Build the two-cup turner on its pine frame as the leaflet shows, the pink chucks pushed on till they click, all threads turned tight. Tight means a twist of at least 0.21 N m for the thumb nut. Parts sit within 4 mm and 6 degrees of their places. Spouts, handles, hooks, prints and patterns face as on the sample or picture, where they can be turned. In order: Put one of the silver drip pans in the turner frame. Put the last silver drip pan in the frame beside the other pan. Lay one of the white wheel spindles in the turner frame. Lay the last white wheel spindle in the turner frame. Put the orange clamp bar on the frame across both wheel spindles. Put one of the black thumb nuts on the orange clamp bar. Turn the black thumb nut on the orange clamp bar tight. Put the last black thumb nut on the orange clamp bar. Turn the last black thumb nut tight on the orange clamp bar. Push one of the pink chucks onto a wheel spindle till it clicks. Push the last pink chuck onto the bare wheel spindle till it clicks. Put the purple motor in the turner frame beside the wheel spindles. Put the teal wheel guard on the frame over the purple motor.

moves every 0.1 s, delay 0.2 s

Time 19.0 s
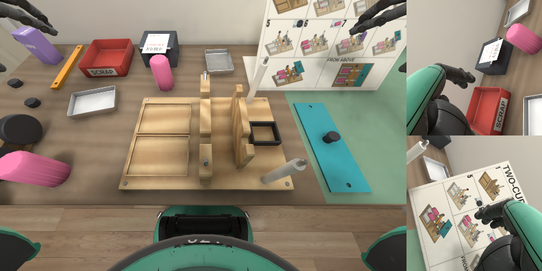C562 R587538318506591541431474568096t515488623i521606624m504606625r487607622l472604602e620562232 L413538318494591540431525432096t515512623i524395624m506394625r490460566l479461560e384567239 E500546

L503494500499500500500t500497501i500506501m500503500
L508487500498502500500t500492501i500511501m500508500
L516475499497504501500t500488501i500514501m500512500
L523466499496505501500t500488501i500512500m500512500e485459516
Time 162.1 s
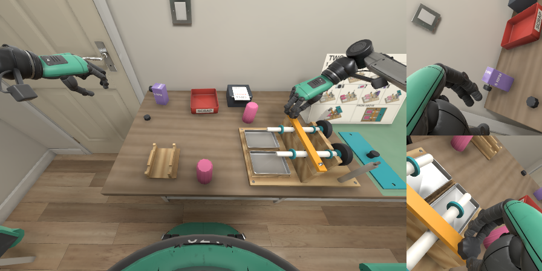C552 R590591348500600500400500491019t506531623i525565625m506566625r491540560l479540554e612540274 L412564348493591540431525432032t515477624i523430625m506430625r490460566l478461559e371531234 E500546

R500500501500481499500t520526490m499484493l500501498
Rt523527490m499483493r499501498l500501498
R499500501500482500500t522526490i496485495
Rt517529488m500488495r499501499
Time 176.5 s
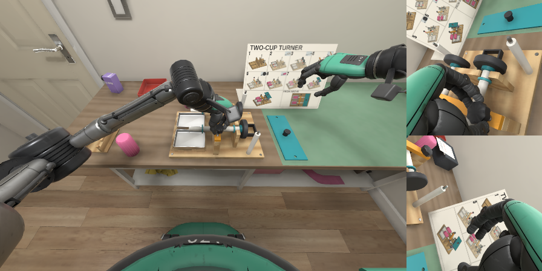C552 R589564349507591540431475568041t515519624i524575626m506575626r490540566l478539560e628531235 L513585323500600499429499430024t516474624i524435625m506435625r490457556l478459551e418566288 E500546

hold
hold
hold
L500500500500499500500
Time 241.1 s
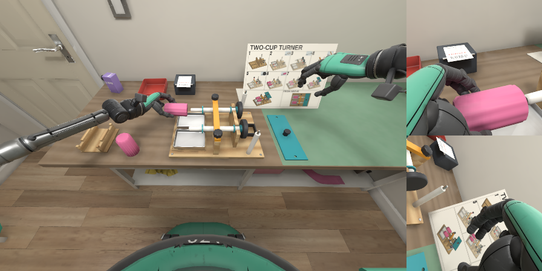C552 R589564349507591540431475568041t515519624i524575626m506575626r490540566l478539560e628531235 L465601364564574518499525403048t515484624i524420625m507422625r490457556l478458550e385556264 E500546

hold
L504500499501500498500
L508501499501500496500
L512501499
L513501500500500498500
L515500500
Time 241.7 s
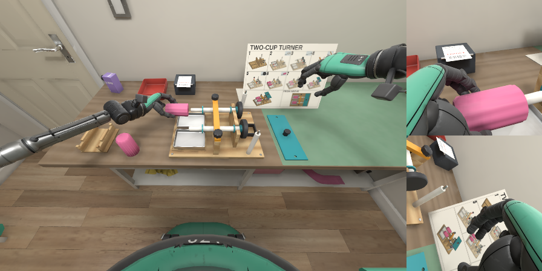C552 R589564349507591540431475568041t515519624i524575626m506575626r490540566l478539560e628531235 L467601364566572519500526403048t515484624i524420625m507422625r490457556l478458550e386557264 E500546

L516500499
L516499499
L516500499
L516499500
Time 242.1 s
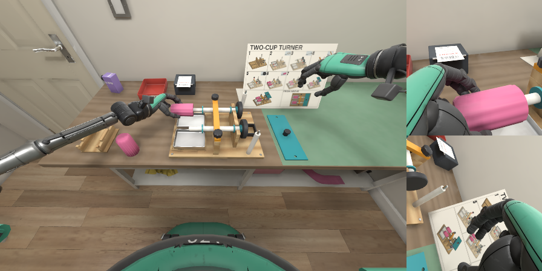C552 R589564349507591540431475568041t515519624i524575626m506575626r490540566l478539560e628531235 L473601364568571519500526403048t515484624i524420625m507422625r490457556l478458550e388561265 E500546

L516500500
L514499500
L511500500
L510499500
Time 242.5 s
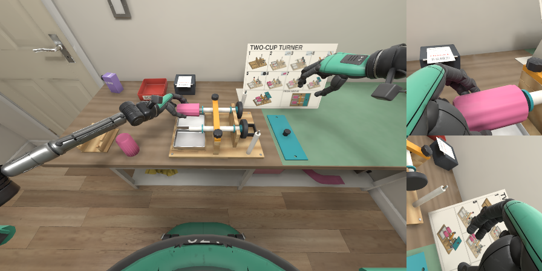C552 R589564349507591540431475568041t515519624i524575626m506575626r490540566l478539560e628531235 L479601364568571519500526403048t515484624i524420625m507422625r490457556l478458550e392565267 E500546

L510499499
L512500499
L515500499t507464489i498518497
L517500498
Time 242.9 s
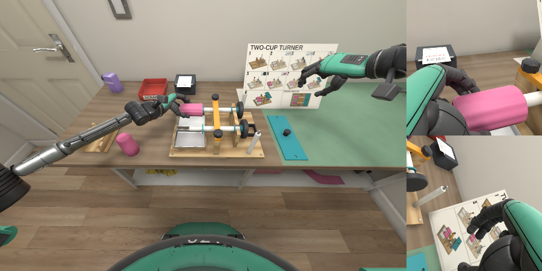C552 R589563349507591540431475568041t515519624i524575626m506575626r490540566l478539560e628531235 L483601364567572519500526403048t513484624i523420625m506422625r490457556l478458550e394567268 E500546

L518500497t506464490
hold
hold
hold
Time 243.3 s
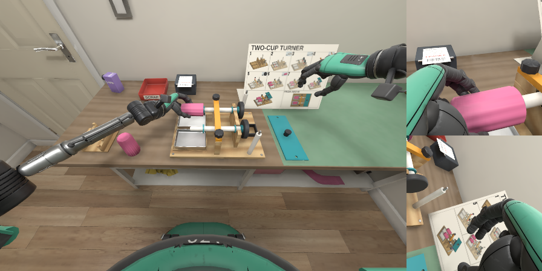C552 R589563349507591540431475568041t515519624i524575626m506575626r490540566l478539560e629531235 L485601364567572520501526403048t511484624i522421625m505422625r490457556l478458550e396569268 E500546

L513501497
L510501497
L508501498
L505500498
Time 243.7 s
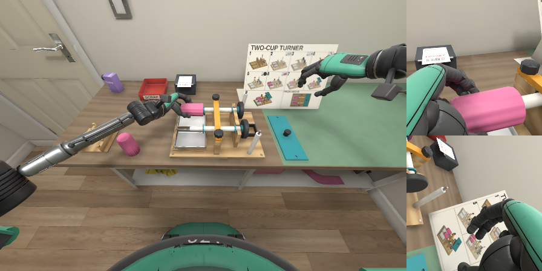C552 R589563349507591540431475568041t515519624i524575626m506575626r490540566l478539560e629531235 L484601364567572520501526403048t510484624i522421625m505422625r490457556l478458550e396569268 E500546

L503500498e497494502
L501500498
L499501499
L497500499
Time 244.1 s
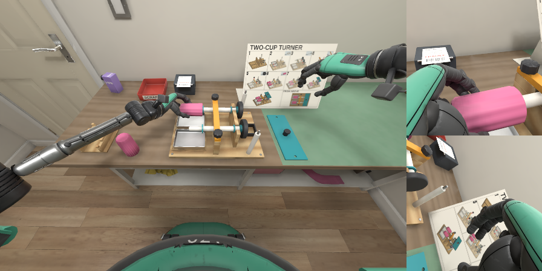C552 R589563349507591540431475568041t515519624i524575626m506575626r490540566l478539560e628531235 L483601364567571519501526403048t512485624i522421625m506423625r490457556l478458550e394567268 E500546

L497500499
Lt503464490
L499500500
hold
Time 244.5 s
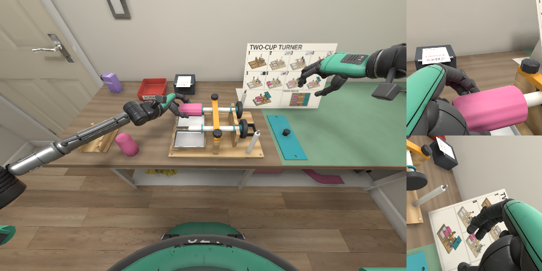C552 R589563349507591540431475568041t515519624i524575626m506575626r490540566l478539560e628531235 L481601364568571519500526403048t514485624i523421625m506423625r490457556l478458550e393566268 E500546

hold
Lt502464490i500517498
L499500500
L498500500
hold
L498500500t501464490
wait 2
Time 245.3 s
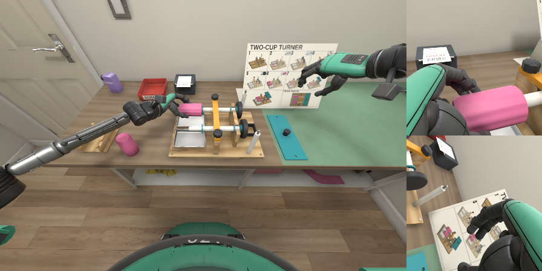C552 R589563349507591540431475568041t515519624i524575626m506575626r490540566l478539560e628531235 L481601364568571519500526403048t514485624i524420625m507423625r490457556l478458550e392566268 E500546

Lt500481497i499509499m500509498
Lt500501500i500501500m500501500
Li500499500m500499500
Lt500501500i500498500m500498500
Lt499501500i500497500m500498500
Lt499502500i500497500m500497500
Lt500508500i500492500m500492500r500502503l500501503
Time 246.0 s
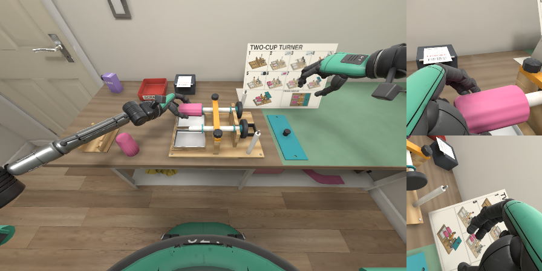C552 R589563349507591540431475568041t515519624i524575626m506575626r490540566l478539560e628531235 L481601364568571519500526403053t514488624i524419625m507421625r490457556l478458550e392566268 E500546

Lt501509500i500491500m500491500r500503504
Lt501507500i500494500r500502506l501502506
Lt501503500i499499500r500500504l501501503
L498498499t501500500r500500503l501502504
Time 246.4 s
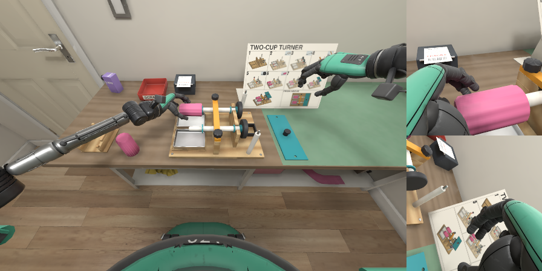C552 R589563349507591540431475568041t515519624i524575626m506575626r490540566l478539560e628531235 L481601364568571519500526403069t514495624i524410626m507413626r490459559l478459553e392565268 E500546

L495494498r500500502l501501503
L490488497m499500500r500500502
L485482495r500500502
L483481495r500500502l500500502
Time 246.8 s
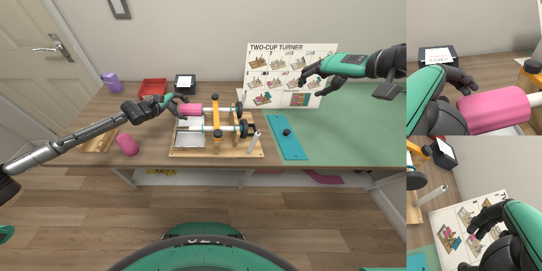C552 R589563349507591540431475568041t515519624i524575626m506575626r490540566l478539560e628531234 L480599363568571519500526403070t515496624i523410626m507411625r490460563l479461558e392565267 E500546

L487484496l500500501
L492491497
hold
hold
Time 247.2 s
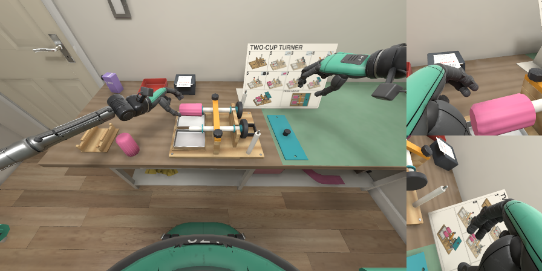C552 R589563349507591540431475568041t515519624i524575626m506575626r490540566l478539560e628531235 L474593362568571519500526403070t515496624i523410626m506411625r490460566l479461559e387559265 E500546

hold
L497495498501503503500t500504500i500496500m500496500
L493490495503506506500
L488486491505509509500
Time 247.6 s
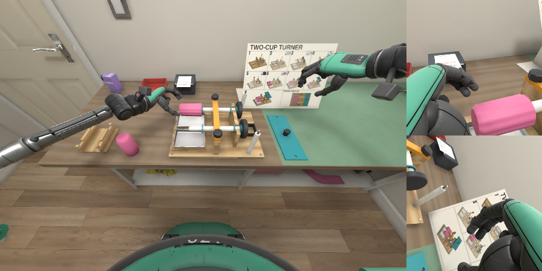C552 R589563349507591540431475568041t515519624i524575626m506575626r490540566l478539560e628531235 L473592361568571519500526403070t515496624i523410626m506411625r490460566l479461559e386558264 E500546

L484486487506511512500
L480486485506512514500
L479488484506513514500
L479490483506513514500
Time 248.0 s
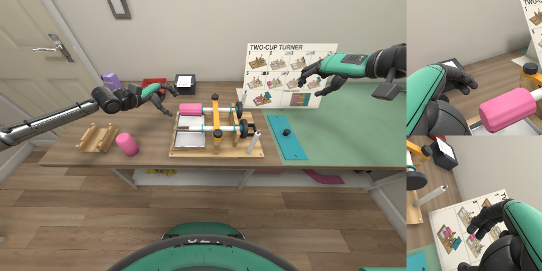C552 R589563349507591540431475568041t515519624i524575626m506575626r490540566l478539560e628531235 L467587357559579516483531407078t515500624i523407626m506407625r490460566l479461559e382551262 E500546

L479492483506513514500
L479494483506513514500
L479495483507514514500
L479497482507514514500
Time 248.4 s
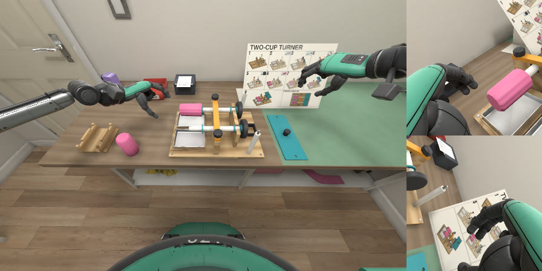C552 R589563349507591540431475568041t515519624i524575626m506575626r490540566l478539560e628531235 L458584350545588514461534414078t515500624i523407626m506407625r490460566l479461559e378544256 E500546

L478499482506513514500
L478499483506513514500
L479500482506513514500
L478501482506513514500
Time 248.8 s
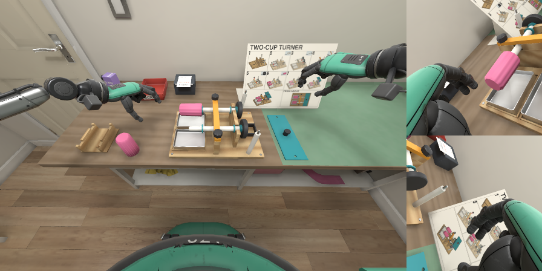C552 R589563349507591540431475568041t515519624i524575626m506575626r490540566l478539560e628531235 L448583343529594516439531427078t515500624i523407626m506407625r490460566l479461559e375540249 E500546

L478503482506513514500
L478504483506512514500
L479506483506512514500
L479507482506513514500
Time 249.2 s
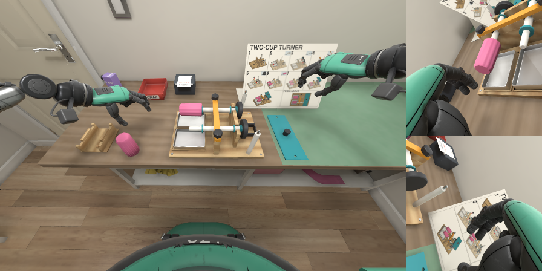C552 R589563349507591540431475568041t515519624i524575626m506575626r490540566l478539560e628531235 L439584336514597520422523442078t515500624i523407626m506407625r490460566l479461559e373536242 E500546

L479509482506513514500
L480512483506513514500
L482515485506512514500
L487514489505510511500
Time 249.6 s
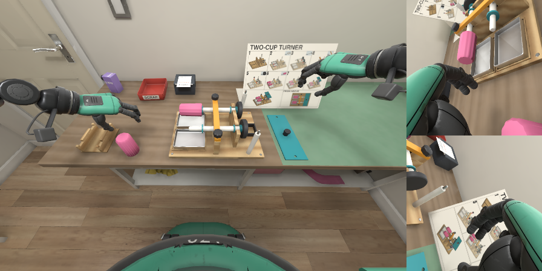C552 R589563349507591540431475568041t515519624i524575626m506575626r490540566l478539560e628531235 L430587329499596528409511459078t515500624i523407626m506407625r490460566l479461559e371533234 E500546

L492511493504507508500
L497506497502504504500
R500500500 L499503499
hold
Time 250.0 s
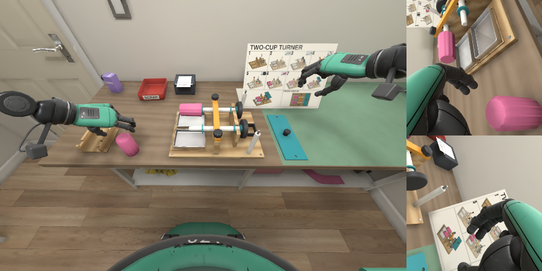C552 R589563349507591540431475568041t515519624i524575626m506575626r490540566l478539560e628531235 L425592325489593536404500472078t515500624i523407626m506407625r490460566l479461559e371531230 E500546

hold
L500506499
L500513499t500497500i500502500m500503500
L500519499499499499500t500496500i500504500
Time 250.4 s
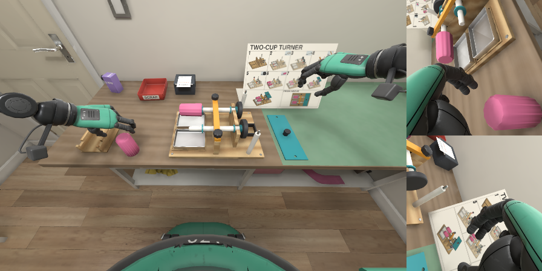C552 R589563349507591540431475568041t515519624i524575626m506575626r490540566l478539560e628531235 L424593325489593536404499472078t515500624i523407626m506407625r490460566l479461559e371531230 E500546

L500521500m500503500
L500521500t500491500i500503500m500504499
L500520500t500499500i500501500m500501500
L500517500
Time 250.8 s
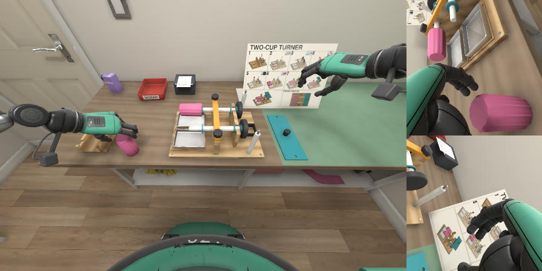C552 R589564349507591540431475568041t515519624i524575626m506575626r490540566l478539560e628531235 L424601325490593535404500471071t515496624i523410626m506410625r490460566l479461559e371532231 E500546

L500514500
L500508500
hold
hold
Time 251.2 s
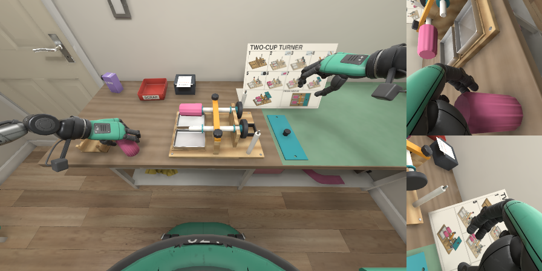C552 R589563349507591540431475568041t515519624i524575626m506575626r490540566l478539560e628531235 L424607325490593535404500471069t515495624i523411626m506411625r490460566l479461559e371534233 E500546

Lt500497500i500502500m500503500
Lt500495500i500504500m500505500
hold
Lt500495500i500504500m500505500
Lt500496500i500504500m500505500
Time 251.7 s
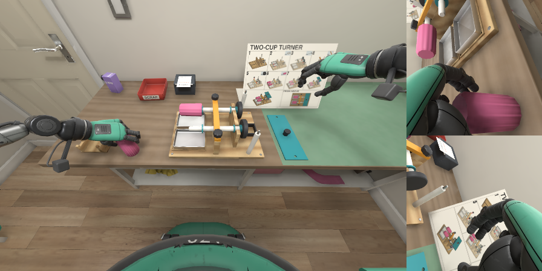C552 R589563349507591540431475568041t515519624i524575626m506575626r490540566l478539560e628531235 L424608325490593535404500471063t515492624i523413626m506414625r490460566l479461559e371534233 E500546

Lt500496500i500504500m500505500
Lt500496500i500504500m500505500
Lt500496500i500505500m500505500
Lt500496500i500505500m500502500
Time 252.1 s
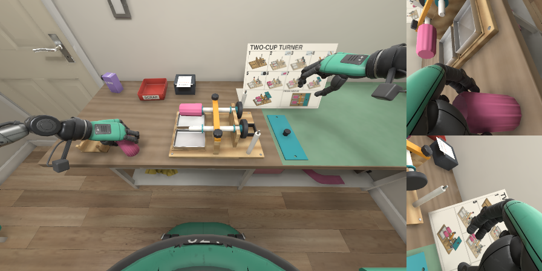C552 R589563349507591540431475568041t515519624i524575626m506575626r490540566l478539560e628531235 L424608325490593535404500471054t515487624i523418626m506420626r490460566l479461559e371534233 E500546

Lt500501500i500501500m501500500
Lt501487498i500505499m500506498r500500499l500500499
Lt502473495i499511498m500513496r500500497l501500497
Lt503463490i499517497m499518494
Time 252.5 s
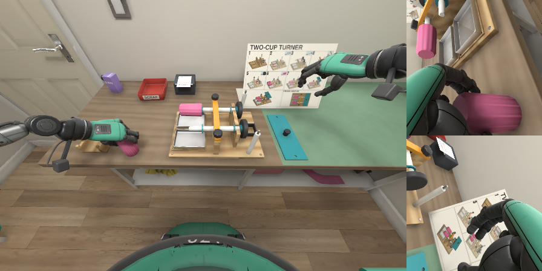C552 R589563349507591540431475568041t515519624i524575626m506575626r490540566l478539560e628531235 L424608325490593535404500471052t515488625i523420626m506421626r490460566l479461559e371534233 E500546

Lr500500497
Lt503464490i499519497m500519495r500500497l501499497
hold
Lr500500497
L500499500r500499497l500500498
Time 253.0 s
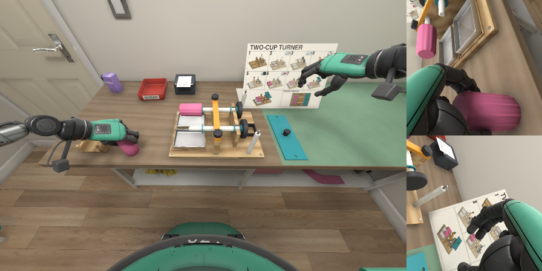C552 R589563349507591540431475568041t515519624i524575626m506575626r490540566l478539560e628531235 L424608325490593535404500471047t515484624i524421625m506422625r490460562l479461556e371534233 E500546

L500493500
L500487500500499499500
L503484501496496496500r500499498l500499498
L506485503492492492500
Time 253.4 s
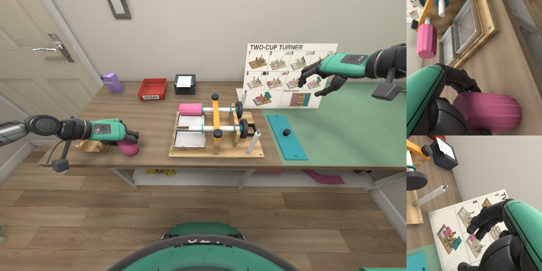C552 R589564349507591540431475568041t515519624i524575626m506575626r490540566l478539560e628531235 L424607325490593535404500471047t515485624i524422625m507423625r490459559l479460553e371533233 E500546

L508487505489489489500
L510489506488488488500r500499499l500499499
L511491506489489488500
L511492506489489488500
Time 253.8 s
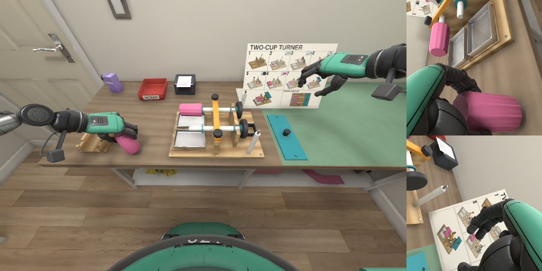C552 R589563349507591540431475568041t515519624i524575626m506575626r490540566l478539560e628531235 L427601326496597525408506462047t515485624i524422625m507423625r490458557l479459551e371534234 E500546

L511494506489488488500
L512495506488488489500
L512496506488489489500
L512496507489489488500
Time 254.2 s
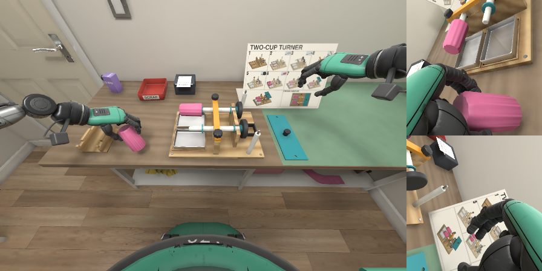C552 R589563349507591540431475568041t515519624i524575626m506575626r490540566l478539560e628531235 L432598328510599509417513445047t515485624i524422625m507423625r490457556l478459551e372536238 E500546

L512497506489488488500
L513499506489488488500
L513499506489489488500
L512500506489489488500
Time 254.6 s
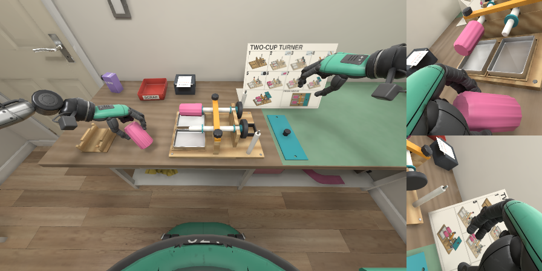C552 R589564349507591540431475568041t515519624i524575626m506575626r490540566l478539560e628531234 L437597330526596496430516430047t515485624i524422625m507423625r490457556l478459551e373538242 E500546

L512501505488488489500t504464489i497518496e502501508
L512502504488488489500
L512500505489489488500
L512502504489489488500
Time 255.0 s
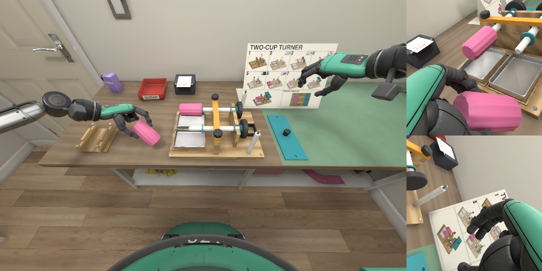C552 R589563349507591540431475568041t515519624i524575626m506575626r490540566l478539560e628531235 L443597332543589486445513417047t515485624i524422625m507423625r490457556l478459551e374540245 E500546

L513503505489488488500
L513503504489488489500
L513503503488489488500
L513503503489489488500
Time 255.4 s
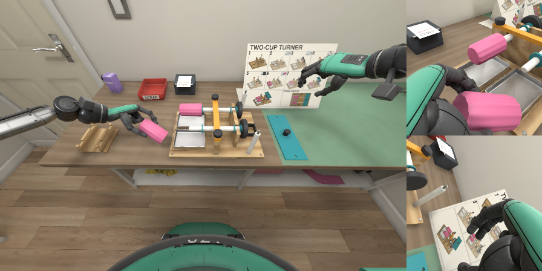C552 R589564349507591540431475568041t515519624i524575626m506575626r490540566l478539560e628531235 L449597334560578481461507408047t516484624i523421625m506423625r490457556l478459551e374542248 E500546

L513504503489488488500
L513505503488488489500
L513505502488489489500
L513505502489489488500
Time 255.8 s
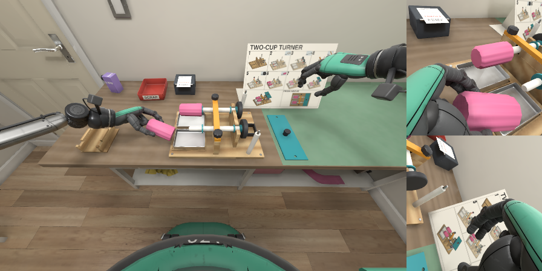C552 R589564349507591540431475568041t515519624i524575626m506575626r490540566l478539560e628531235 L455598335575563481478497403047t516484624i523421625m506423625r490457556l478459551e375544249 E500546

L513506501489488488500
L512506501489489489500
L510504501491491491500
L508503500493493493500
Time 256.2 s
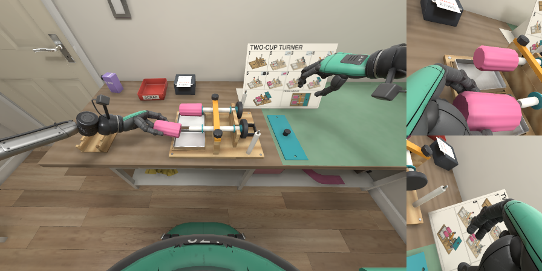C552 R589564349507591540431475568041t515519624i524575626m506575626r490540566l478539560e628531235 L461600336587547485492483402047t516484624i523421625m506423625r490457556l478459551e376547250 E500546

hold
hold
L500500500500500500500
hold
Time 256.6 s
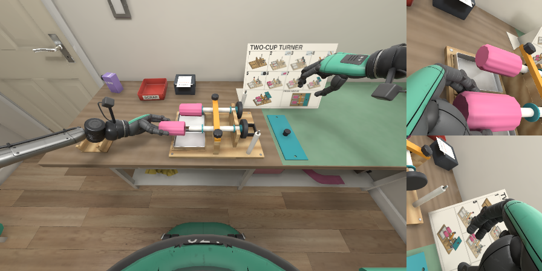C552 R589564349507591540431475568041t515519624i524575626m506575626r490540566l478539560e628531235 L464601336593536490500473404047t516484624i523421625m506423625r490457556l478459551e377548251 E500546

L501500500
L504500500500500499500
L508500499500500498500t502464490
L512500499500500498500
L514500499
L515500500500500499500
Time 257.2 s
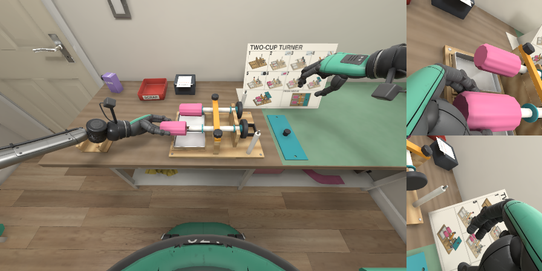C552 R589564349507591540431475568041t515519624i524575626m506575626r490540566l478539560e628531235 L466601336593535490500473404047t516484624i523421625m506423625r490457556l478459551e377549252 E500546

L515500500
L516499500
L515499500
L515499499
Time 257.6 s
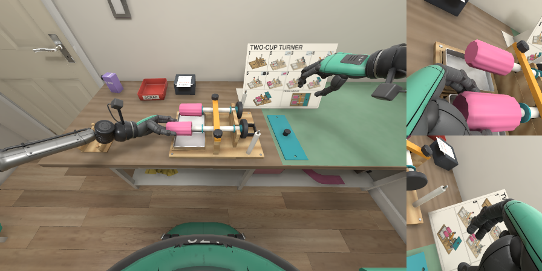C552 R589564349507591540431475568041t515519624i524575626m506575626r490540566l478539560e628531235 L472601336594533490499473404047t516484624i523421625m506423625r490457556l478459551e378550254 E500546

L515500499
L514500499
L513500500
L511499500
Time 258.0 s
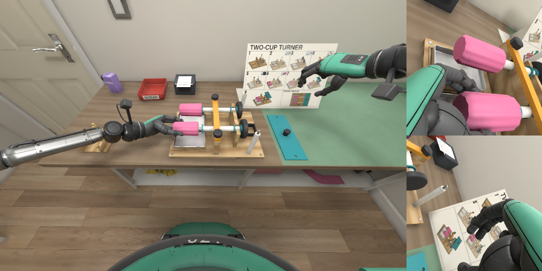C552 R589564349507591540431475568041t515519624i524575626m506575626r490540566l478539560e628531235 L478601336594533490499473404047t516484624i523421625m506423625r490457556l478459551e380550258 E500546

L509500500
L512500499
L515500498
L517500498
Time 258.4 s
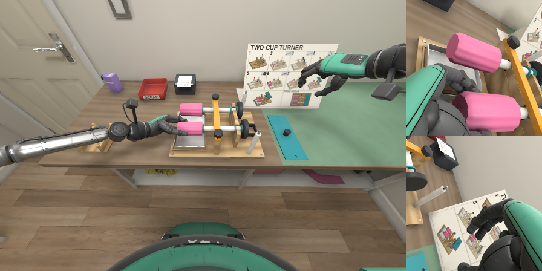C552 R589563349507591540431475568041t515519624i524575626m506575626r490540566l478539560e629531235 L482601337594533490500473404047t515484624i523422625m506423625r490457556l478459551e382548262 E500546

L518500498
L518500497
hold
hold
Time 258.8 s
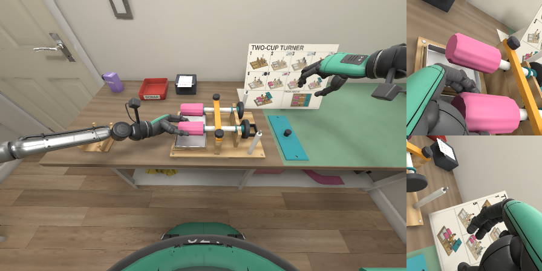C552 R589563349507591540431475568041t515519624i524575626m506575626r490540566l478539560e629531235 L484601337594534491500473404047t512485624i523423625m506424625r490457556l478459551e383546264 E500546

L514501497
L511501497
L508501498
L506501498
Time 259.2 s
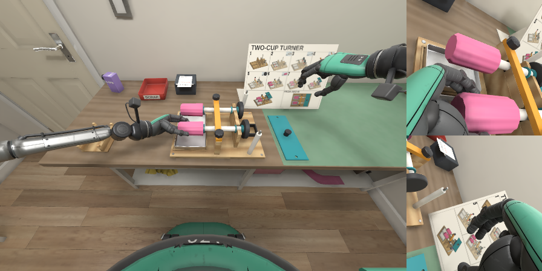C552 R589563349507591540431475568041t515519624i524575626m506575626r490540566l478539560e629531235 L483601337594534491500473404047t511485624i523423625m506424625r490457556l478459551e383546264 E500546

L503501498e500501500
L501500498e499501498
L498500499e499503497
L496500499
